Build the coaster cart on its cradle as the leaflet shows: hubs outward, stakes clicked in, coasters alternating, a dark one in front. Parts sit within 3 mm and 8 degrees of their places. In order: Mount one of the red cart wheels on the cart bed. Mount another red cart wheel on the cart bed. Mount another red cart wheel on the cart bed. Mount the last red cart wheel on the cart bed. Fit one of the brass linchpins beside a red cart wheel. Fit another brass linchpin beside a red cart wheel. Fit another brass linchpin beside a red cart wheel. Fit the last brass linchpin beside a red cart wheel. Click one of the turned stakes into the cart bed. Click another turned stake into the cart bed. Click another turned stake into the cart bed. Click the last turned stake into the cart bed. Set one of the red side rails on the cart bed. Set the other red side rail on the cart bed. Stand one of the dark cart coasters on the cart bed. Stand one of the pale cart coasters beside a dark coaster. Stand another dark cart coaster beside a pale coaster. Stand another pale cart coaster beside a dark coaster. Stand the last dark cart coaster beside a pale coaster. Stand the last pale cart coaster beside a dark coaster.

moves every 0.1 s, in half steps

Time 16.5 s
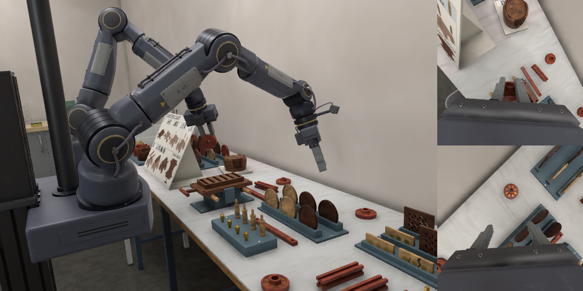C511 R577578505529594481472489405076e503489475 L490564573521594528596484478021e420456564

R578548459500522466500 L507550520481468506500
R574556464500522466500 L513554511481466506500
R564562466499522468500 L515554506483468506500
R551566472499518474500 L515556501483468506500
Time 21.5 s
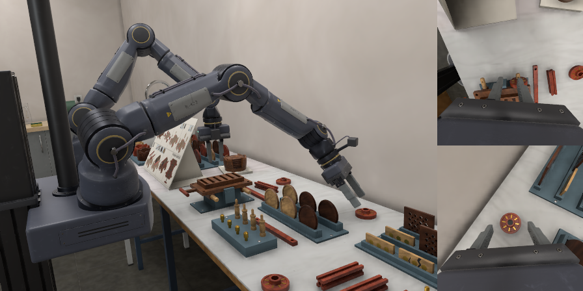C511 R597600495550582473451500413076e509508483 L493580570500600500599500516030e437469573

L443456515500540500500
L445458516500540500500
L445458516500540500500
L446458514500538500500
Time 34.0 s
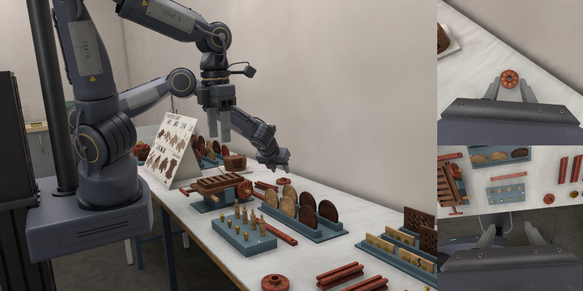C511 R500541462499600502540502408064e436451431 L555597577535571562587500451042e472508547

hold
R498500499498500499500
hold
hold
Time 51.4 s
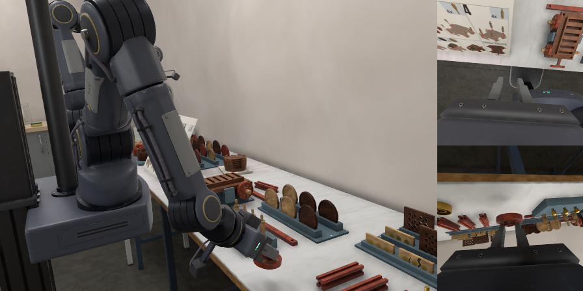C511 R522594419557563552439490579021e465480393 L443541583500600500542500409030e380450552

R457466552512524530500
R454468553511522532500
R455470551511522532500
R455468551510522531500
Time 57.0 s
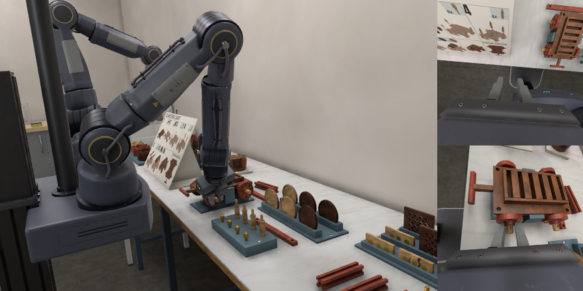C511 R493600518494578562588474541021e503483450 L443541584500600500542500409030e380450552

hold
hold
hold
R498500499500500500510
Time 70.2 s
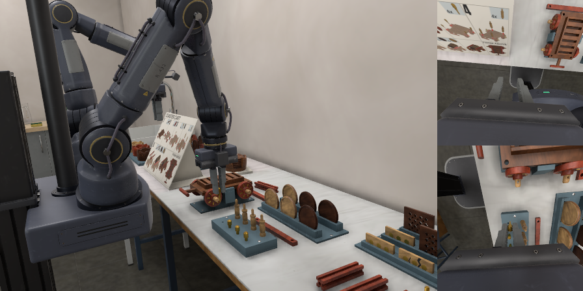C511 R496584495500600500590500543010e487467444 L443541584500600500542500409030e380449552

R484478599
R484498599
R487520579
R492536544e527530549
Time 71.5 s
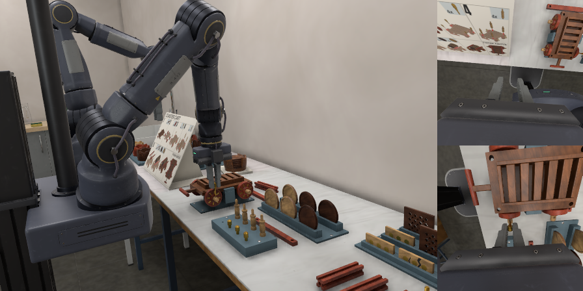C511 R493589516500600500591500543010e494474462 L443541584500600500542500409030e380450552

R497510501
R498512499
R498512499
R499516497
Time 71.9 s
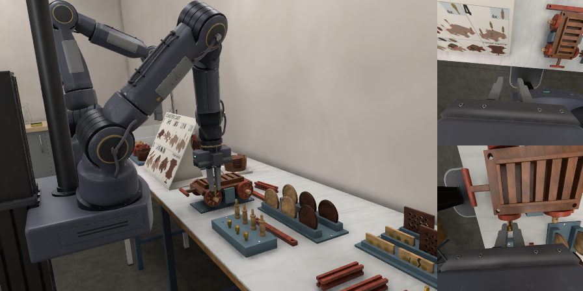C511 R493591517500600500590500543010e495475464 L443541584500600500542500409030e380450552

R499520497
R498518499
R498512499
hold
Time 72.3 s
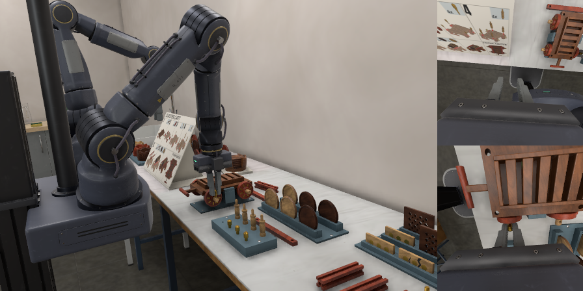C511 R493595517500600500591500543010e496477466 L443541584500600500542500409030e380450552

hold
hold
R500500500500500500516
hold
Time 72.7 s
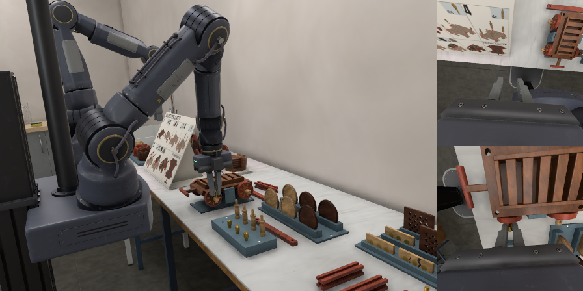C511 R493595517500600500591500543010e496477466 L443541584500600500542500409030e380450552

hold
hold
hold
hold
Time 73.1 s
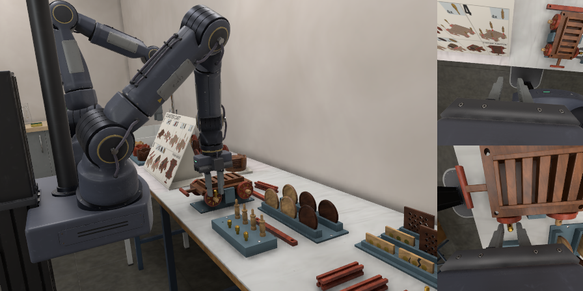C511 R493595517500600500591500542026e496477466 L443541584500600500542500409030e380450552

R499496497
R499480497
R498462495
R502446477
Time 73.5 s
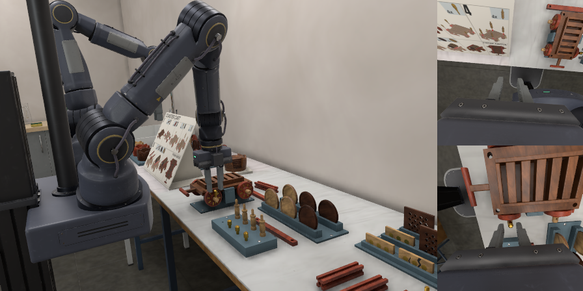C511 R493590516500600500590500543026e495475464 L443541584500600500542500409030e380450552

R509444454
R516462423
R521486399
R523500387
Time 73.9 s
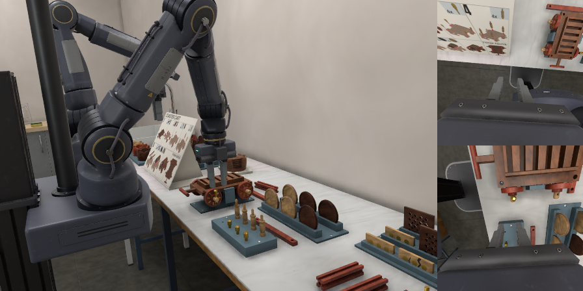C511 R497584500500600500590500543026e489469449 L443541584500600500542500409030e380450552

R525504383
R523516389
R521532399
R514550428
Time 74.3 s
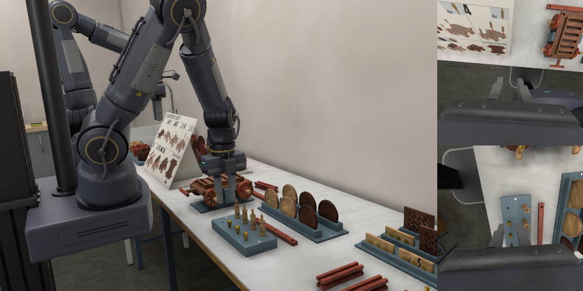C511 R501587480500600500591500543026e485467435 L443541584500600500542500409030e380450552

R508556462
R501540487
hold
hold
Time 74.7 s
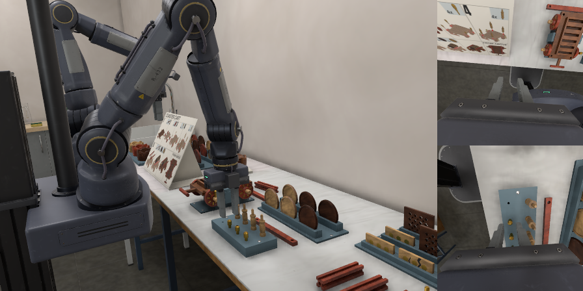C511 R502596475500600500590500543026e489470436 L443541584500600500542500409030e380450552

hold
R500516500e516512504
R500534500e529522515
R498538499e531524520
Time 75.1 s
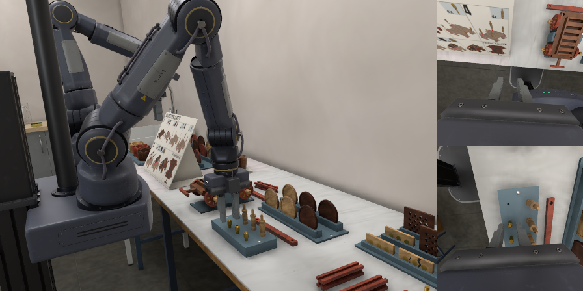C511 R502600475500600500591500543026e492473437 L443541584500600500542500409030e380450552

R497530501e523518519
R498516499e511510511
Re503504503
R498498499
hold
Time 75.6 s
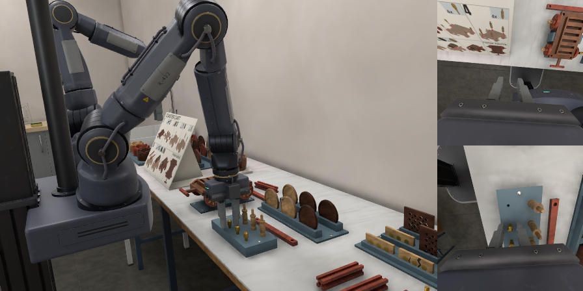C511 R502603475500600500591500543026e495475440 L443541584500600500542500409030e380450552

R498498499501500498474
hold
hold
hold
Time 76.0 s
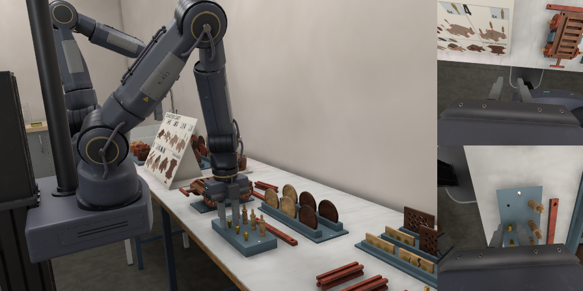C511 R502603475501600500591499543026e495475440 L443541584500600500542500409030e380450552

hold
hold
hold
hold
R498496499
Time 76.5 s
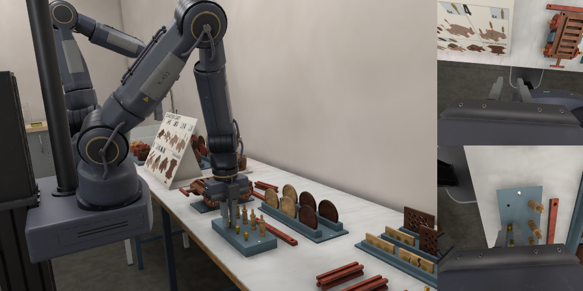C511 R502603475501600500591499543010e495475440 L443541584500600500542500409030e380450552

R498476499
R499452502
R498430506
R494420517
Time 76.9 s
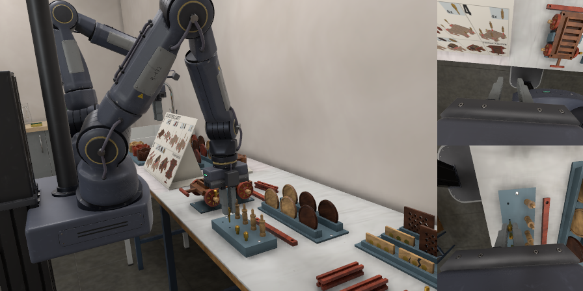C511 R502592476501600500591499542010e488470436 L443541584500600500542500409030e380450552

R485424546
R481434578
R490450601
R506462609
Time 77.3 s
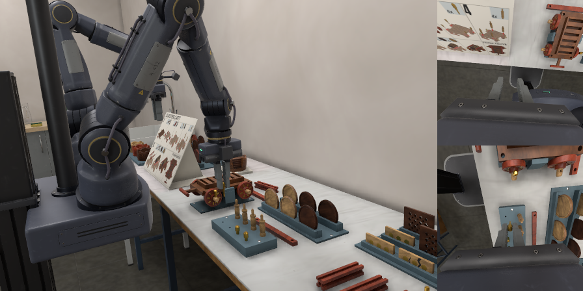C511 R500580492501600500590499543010e483465439 L443541584500600500542500409030e380450552

R526478606
R542488604
R554494600500502500500e553544563
R560502595
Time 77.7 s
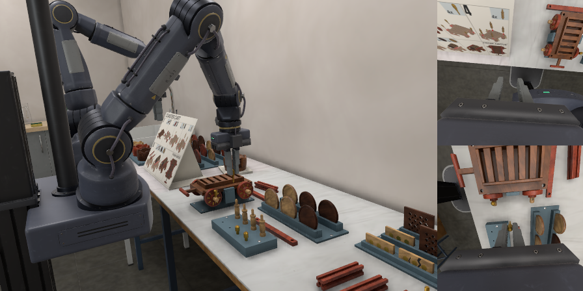C511 R509578513500600499591500542010e492471451 L443541584500600500542500409030e380450552

R560516589
R556532583503500499500
R537546555
R517550523
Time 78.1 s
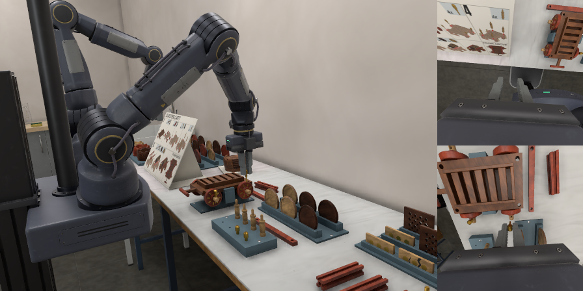C511 R519585528500600500591500542010e501482464 L443541584500600500542500409030e380450552

R504536506
hold
hold
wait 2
R498502499
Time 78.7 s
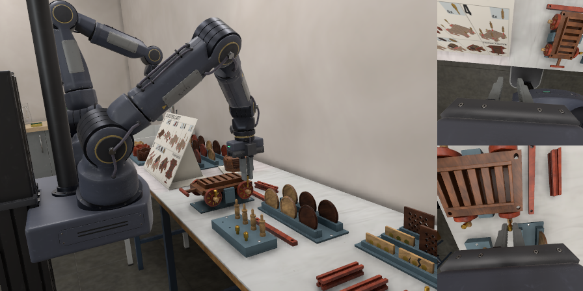C511 R519588529500600500591500542010e502484466 L443541584500600500542500409030e380450552

R498506499
R498508499
R498508499
R498510499
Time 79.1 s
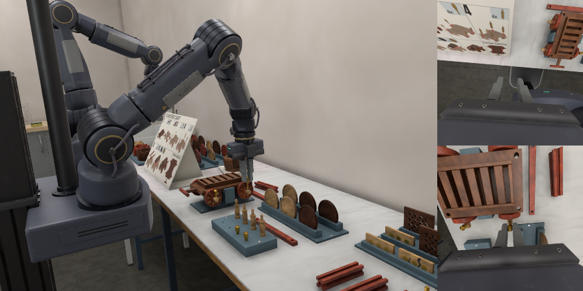C511 R519590529500600500591500542010e503485467 L443541584500600500542500409030e380450552

R499512497
R499518497
R498522499
R498518499
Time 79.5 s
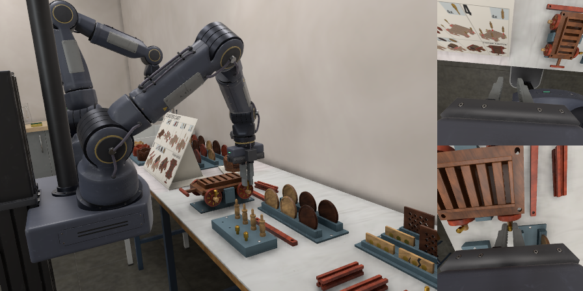C511 R519594529500600500591500542010e504487468 L443541584500600500542500409030e380450552

R498510499
hold
hold
R498500499500500500516
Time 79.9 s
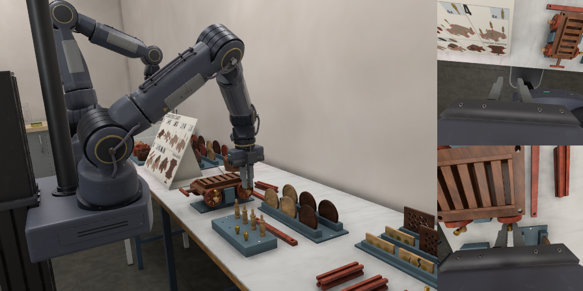C511 R519595529500600500591500542010e504488469 L443541584500600500542500409030e380449552

hold
hold
hold
hold
